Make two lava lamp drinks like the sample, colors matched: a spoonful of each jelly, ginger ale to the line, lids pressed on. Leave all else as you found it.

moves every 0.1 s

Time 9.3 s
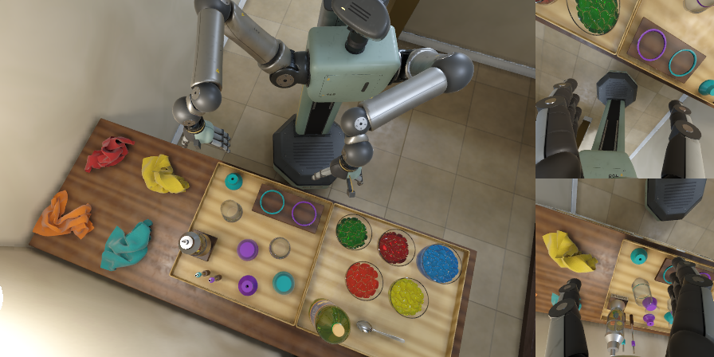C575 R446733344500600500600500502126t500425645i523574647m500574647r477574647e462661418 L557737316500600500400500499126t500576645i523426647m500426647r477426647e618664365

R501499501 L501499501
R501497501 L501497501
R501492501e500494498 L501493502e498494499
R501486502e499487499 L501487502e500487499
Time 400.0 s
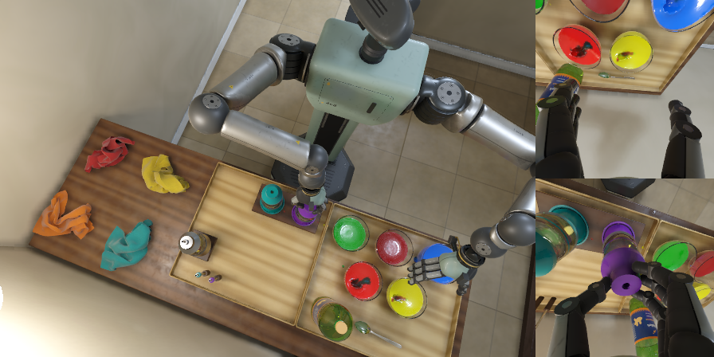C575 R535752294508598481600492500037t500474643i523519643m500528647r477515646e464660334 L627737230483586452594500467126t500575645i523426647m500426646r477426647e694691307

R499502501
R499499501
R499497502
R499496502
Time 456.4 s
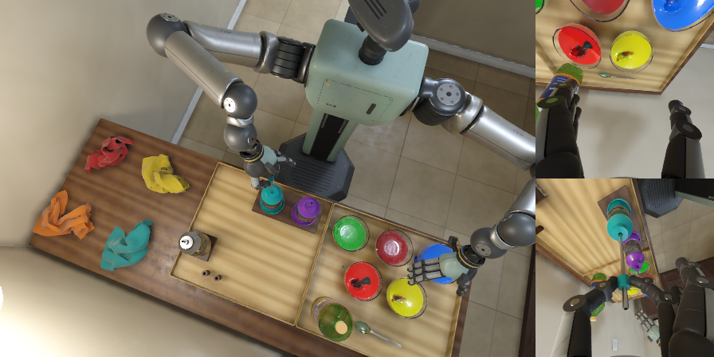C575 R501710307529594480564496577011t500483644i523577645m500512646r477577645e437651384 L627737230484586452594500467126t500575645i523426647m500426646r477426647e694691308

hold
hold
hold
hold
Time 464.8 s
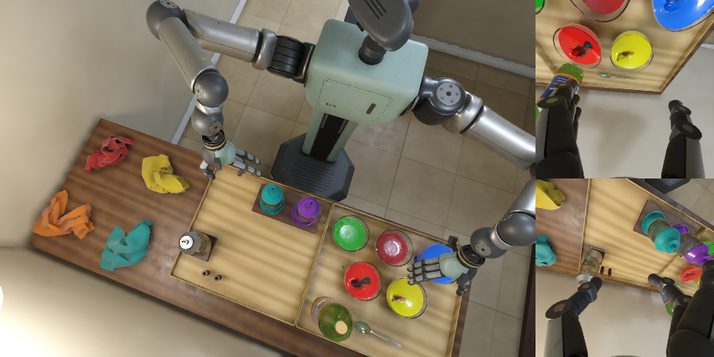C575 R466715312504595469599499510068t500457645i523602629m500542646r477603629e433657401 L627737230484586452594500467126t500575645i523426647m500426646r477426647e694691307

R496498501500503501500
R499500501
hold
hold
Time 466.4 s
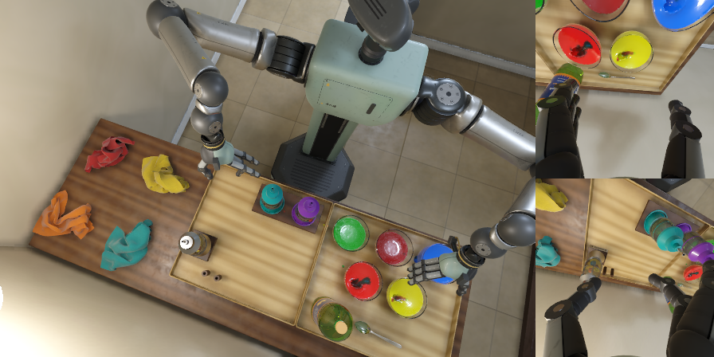C575 R465715312503595469600500510069t500456645i523602629m500543646r477603629e433656401 L627737230484586452594500467126t500575645i523426647m500426646r477426647e694691307

hold
hold
hold
hold
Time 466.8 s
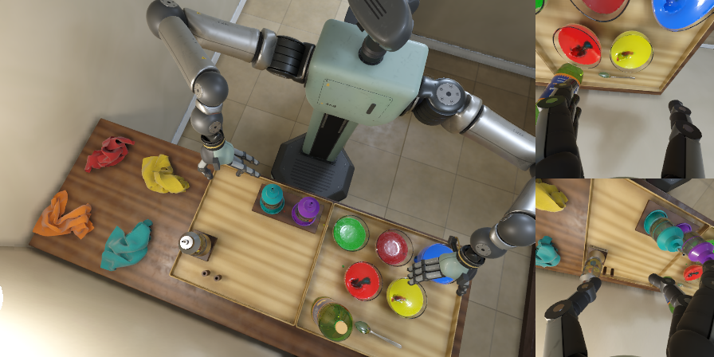C575 R465715312503595469600500510069t500456645i523602629m500543646r477603629e433656401 L627737230484586452594500467126t500575645i523426647m500426646r477426647e694691307

hold
hold
hold
hold
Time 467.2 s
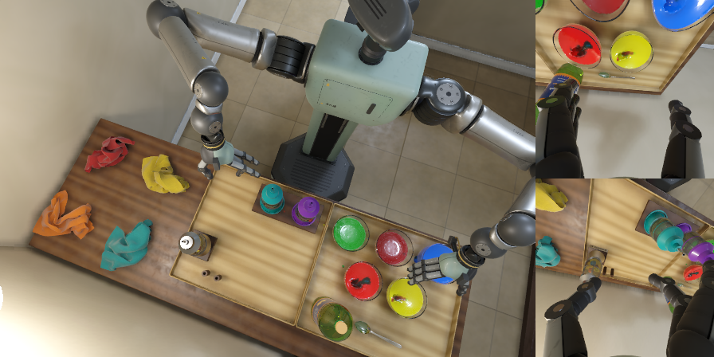C575 R465715312503595469600500510069t500456645i523602629m500543646r477603629e433656401 L627737230484586452594500467126t500575645i523426647m500426646r477426647e694691307

hold
hold
hold
hold
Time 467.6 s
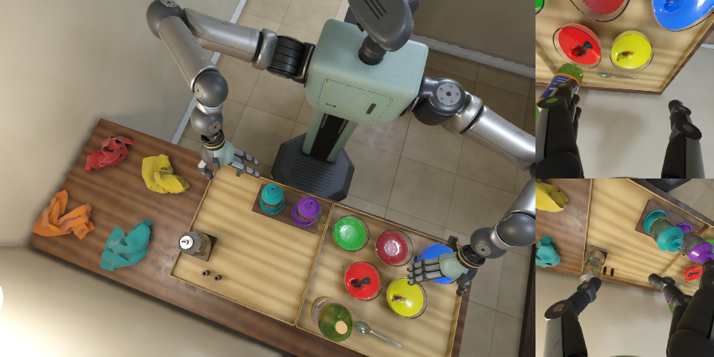C575 R465715312503595469600500510069t500456645i523602629m500543646r477603629e433656401 L627737230484586452594500467126t500575645i523426647m500426646r477426647e694691307

hold
hold
hold
hold
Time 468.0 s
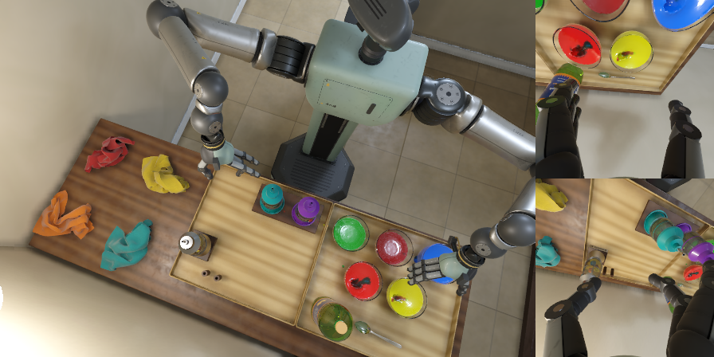C575 R465715312503595469600500510069t500456645i523602629m500543646r477603629e433656401 L627737230484586452594500467126t500575645i523426647m500426646r477426647e694691307

hold
hold
hold
hold
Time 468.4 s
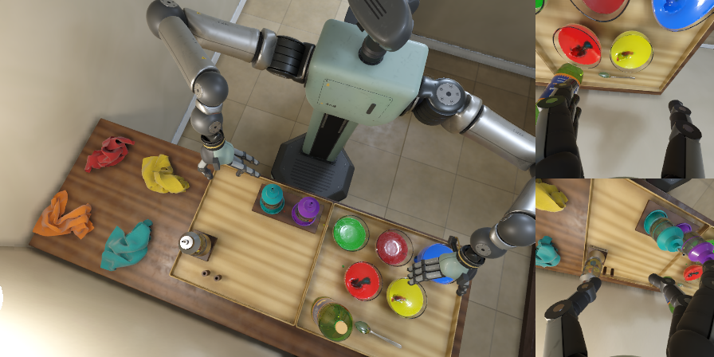C575 R465715312503595469600500510069t500456645i523602629m500543646r477603629e433656401 L627737230484586452594500467126t500575645i523426647m500426646r477426647e694691307

hold
hold
hold
hold
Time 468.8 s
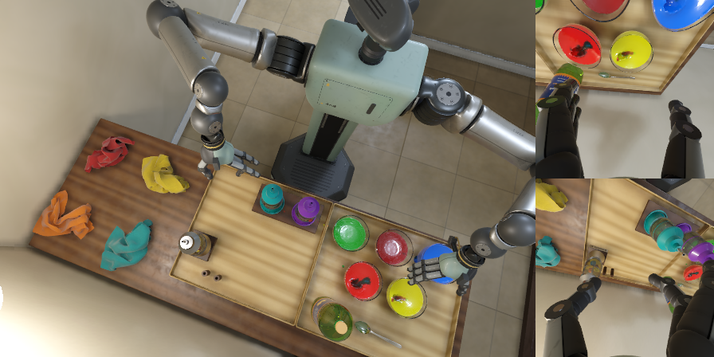C575 R465715312503595469600500510069t500456645i523602629m500543646r477603629e433656401 L627737230484586452594500467126t500575645i523426647m500426646r477426647e694691307

hold
hold
hold
hold
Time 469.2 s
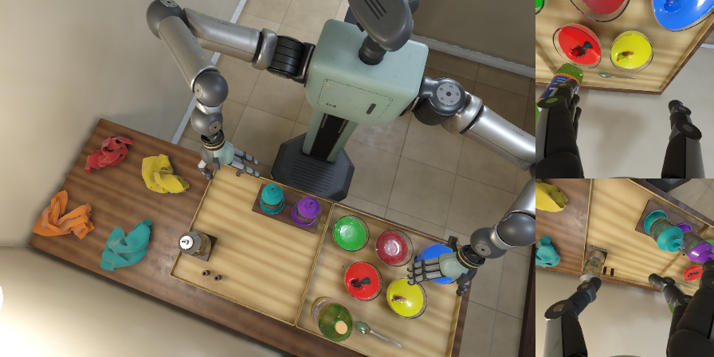C575 R465715312503595469600500510069t500456645i523602629m500543646r477603629e433656401 L627737230484586452594500467126t500575645i523426647m500426646r477426647e694691307

hold
hold
hold
hold
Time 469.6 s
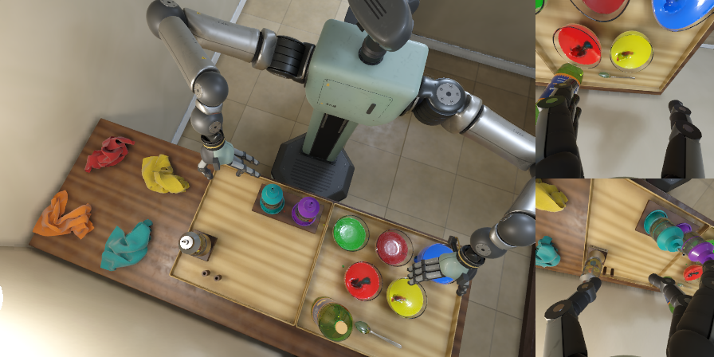C575 R465715312503595469600500510069t500456645i523602629m500543646r477603629e433656401 L627737230484586452594500467126t500575645i523426647m500426646r477426647e694691307

hold
hold
hold
hold
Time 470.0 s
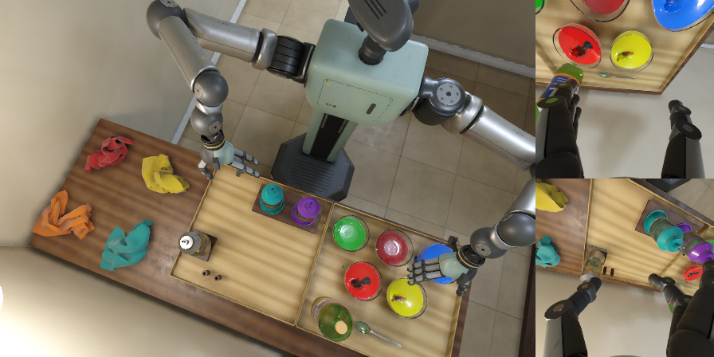C575 R465715312503595469600500510069t500456645i523602629m500543646r477603629e433656401 L627737230484586452594500467126t500575645i523426647m500426646r477426647e694691307

hold
hold
hold
hold
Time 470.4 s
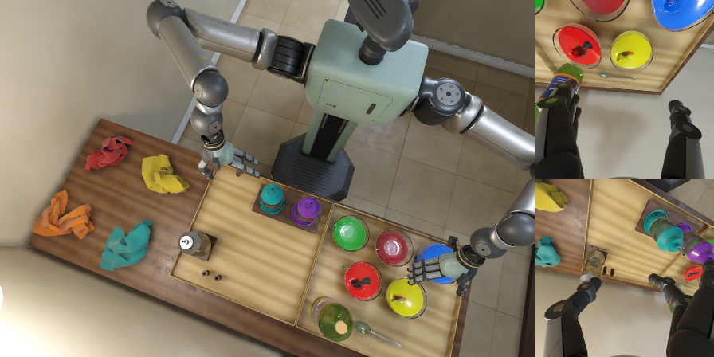C575 R465715312503595469600500510069t500456645i523602629m500543646r477603629e433656401 L627737230484586452594500467126t500575645i523426647m500426646r477426647e694691307

hold
hold
hold
hold
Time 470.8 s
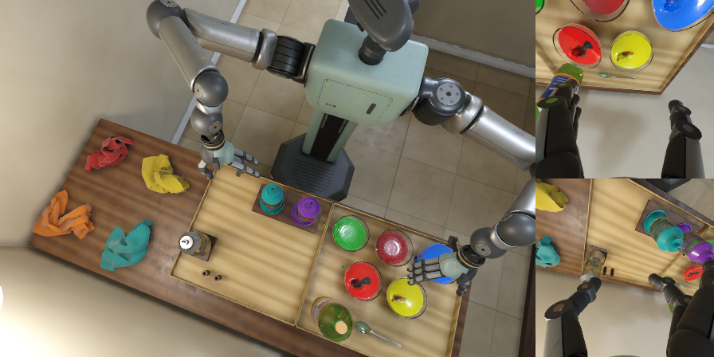C575 R465715312503595469600500510069t500456645i523602629m500543646r477603629e433656401 L627737230484586452594500467126t500575645i523426647m500426646r477426647e694691307

hold
hold
hold
hold
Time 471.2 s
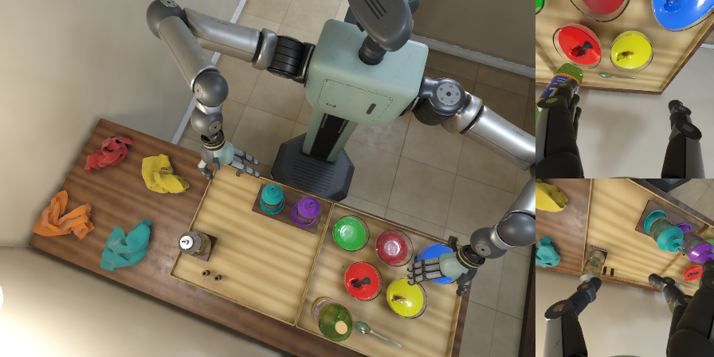C575 R465715312503595469600500510069t500456645i523602629m500543646r477603629e433656401 L627737230484586452594500467126t500575645i523426647m500426646r477426647e694691307

hold
hold
hold
hold
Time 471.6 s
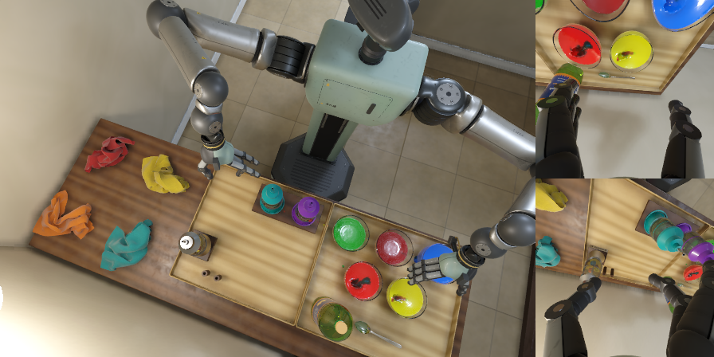C575 R465715312503595469600500510069t500456645i523602629m500543646r477603629e433656401 L627737230484586452594500467126t500575645i523426647m500426646r477426647e694691307

done
